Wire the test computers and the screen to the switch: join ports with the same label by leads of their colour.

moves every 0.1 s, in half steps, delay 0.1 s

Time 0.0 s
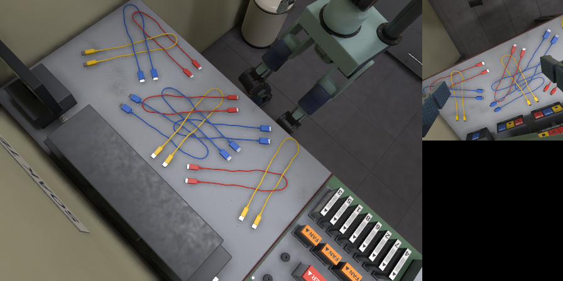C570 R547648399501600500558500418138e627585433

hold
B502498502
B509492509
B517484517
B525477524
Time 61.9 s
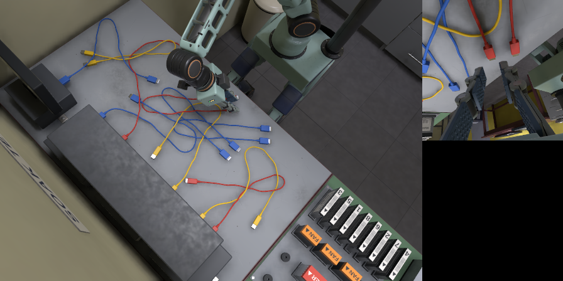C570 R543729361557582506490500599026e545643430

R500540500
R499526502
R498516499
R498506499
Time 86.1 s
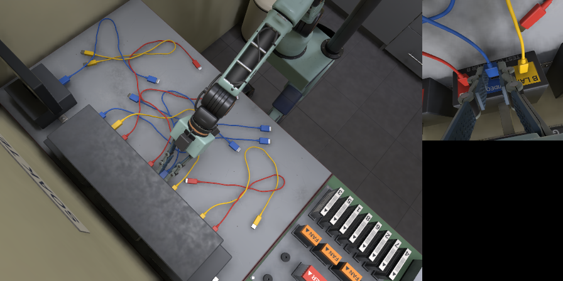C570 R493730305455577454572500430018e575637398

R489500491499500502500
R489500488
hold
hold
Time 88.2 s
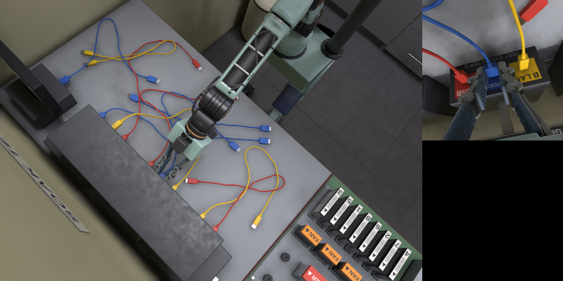C570 R491730304455577454571500430021e574638396

hold
R502498501
R506492506
R513482509500504500500
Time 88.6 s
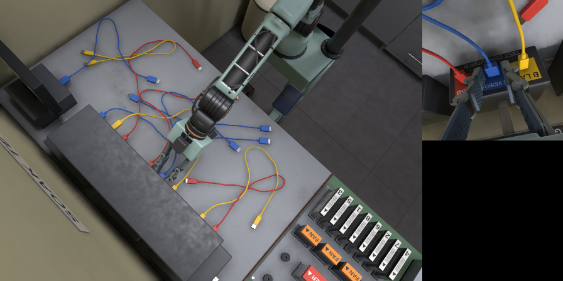C570 R491730304455576454571500430030e574638397

R521474512500510500500
R533474508502520497496
R541476503503532495500
R545480494503542495500
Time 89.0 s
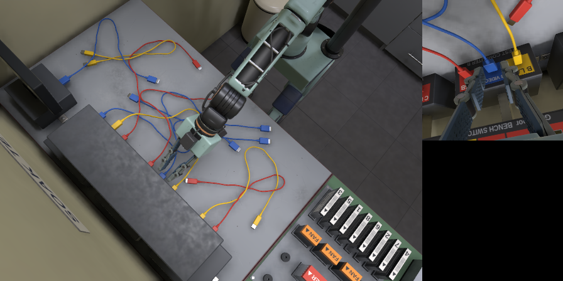C570 R496725306451577460563499422025e581635397

R545484489502550497500
R546486485502554497500
R549486484502554497500
R545488487503552495500
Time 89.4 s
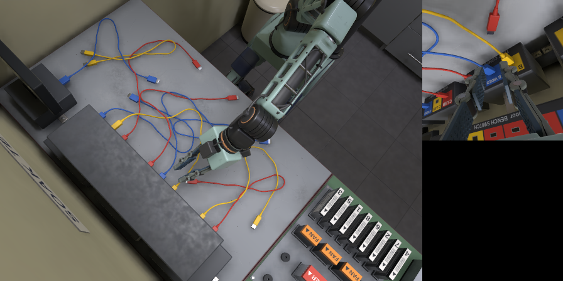C570 R506721304442580481531499405026e594639387

R545490487503550495500
R538496489501546496500
R524506492499536497500
R507512497501524498500
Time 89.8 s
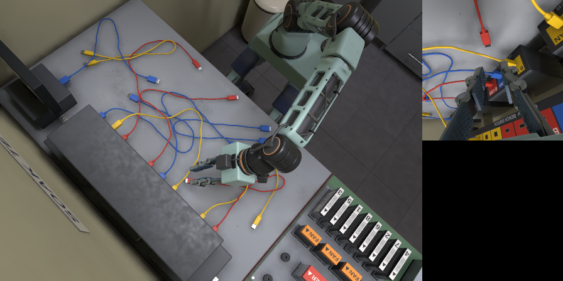C570 R515719301442581503495500400026e600648375

R497516501501512498500
R494512501
hold
hold
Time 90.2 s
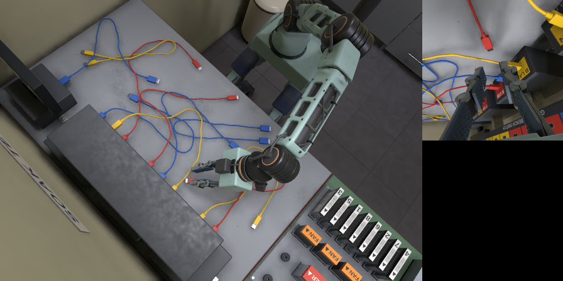C570 R515721301443582508487500401026e599653371

hold
R499514502500496500500
R497530501500494500500
R497548501500492500500
R499556502
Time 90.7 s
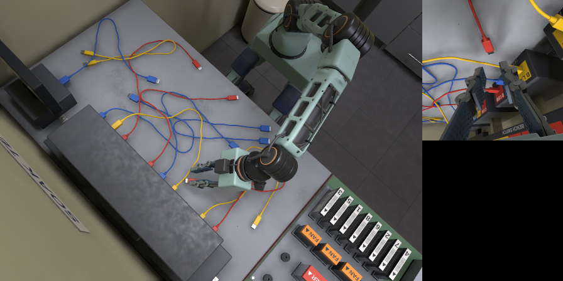C570 R515725301443582506490500401026e599652371

R499554502500496500500
R500542500
R500526500
R502516501
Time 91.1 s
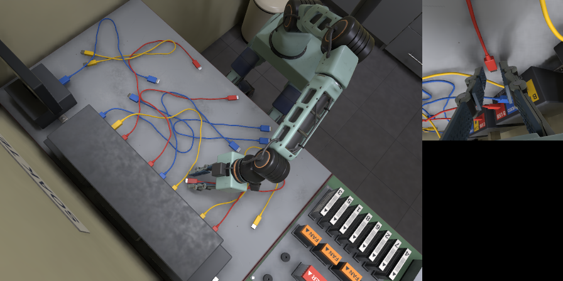C570 R514736301443582504493501400026e600654370

hold
hold
R500506500498500499490
R500506500498500499490
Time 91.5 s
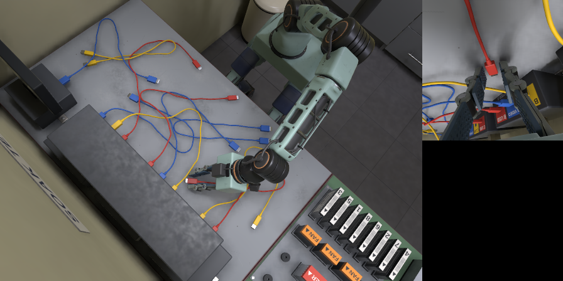C570 R514737301442582504493500400025e600654369

R500506500501500498476
hold
hold
R499506497498500499500
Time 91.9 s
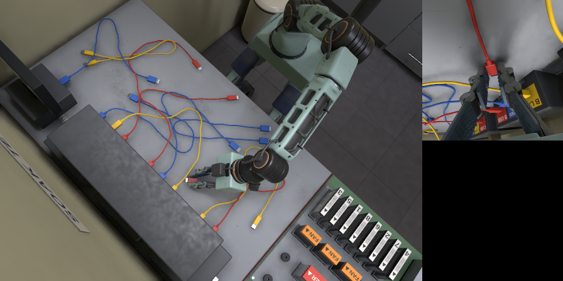C570 R514737302443582505493501400015e600654369

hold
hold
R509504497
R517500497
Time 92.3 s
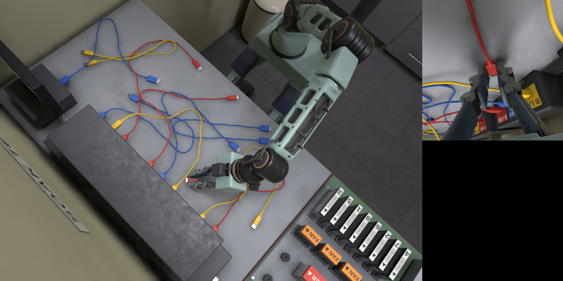C570 R514737302443582504493500400014e600654369

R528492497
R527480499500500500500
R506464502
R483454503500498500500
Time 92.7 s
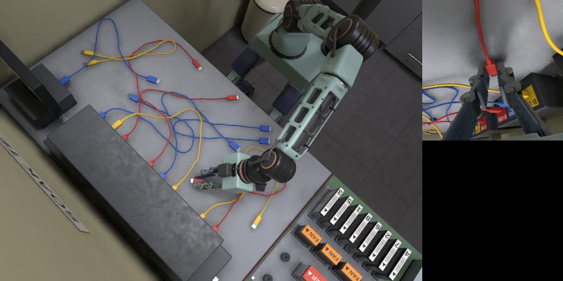C570 R519735301443582504493500400015e603653371

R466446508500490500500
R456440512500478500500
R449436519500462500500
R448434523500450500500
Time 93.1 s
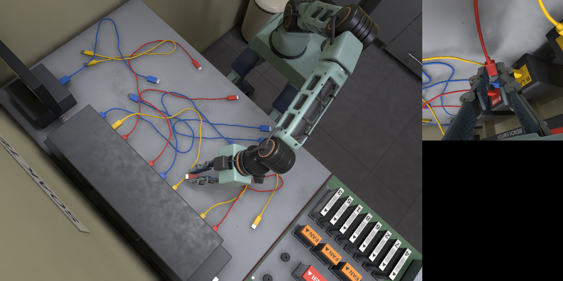C570 R513724303442582499502500400015e599647376

R448432528500444500500
R448434528500442500500
R446438527500442500500
R447438525499444502500
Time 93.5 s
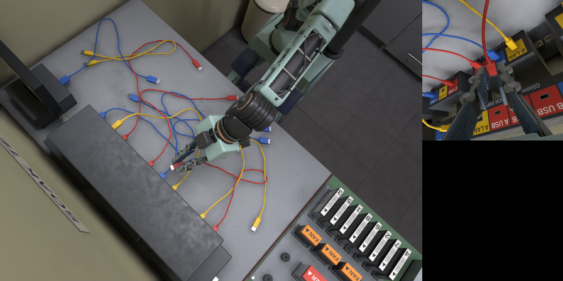C570 R502710308448582477540500409014e591635393

R453450517499454502500
R463468504500466500500
R473488497502480501500
R486500496
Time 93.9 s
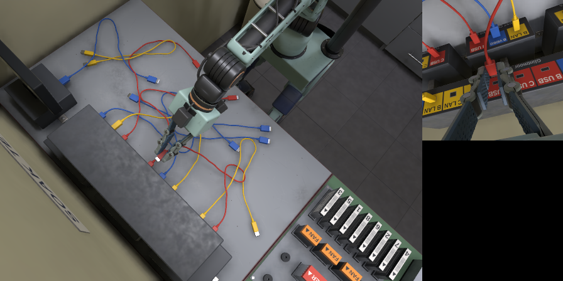C570 R492699312459582460569500428014e581632403

R496502495
hold
hold
hold
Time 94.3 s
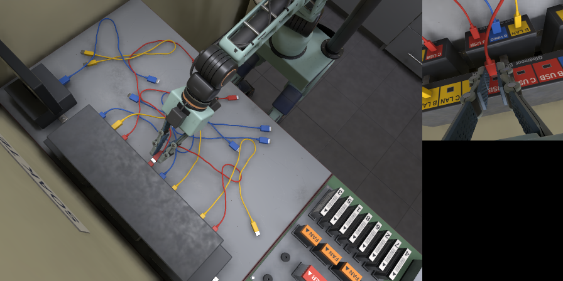C570 R490699311459582459571500430014e579633403

R496498492507500493500
R489496488514500486500
R487500487511500488500
R489500491
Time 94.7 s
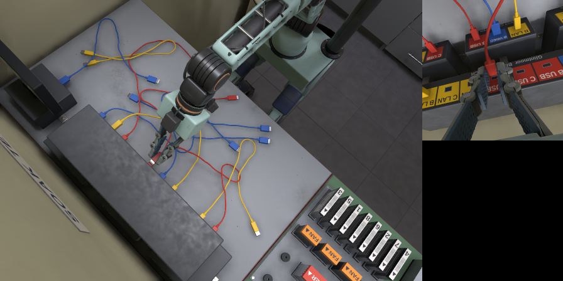C570 R488699309465587465571500430014e575636398

R491498492
R489500491
R487500487498500503500
R482500483
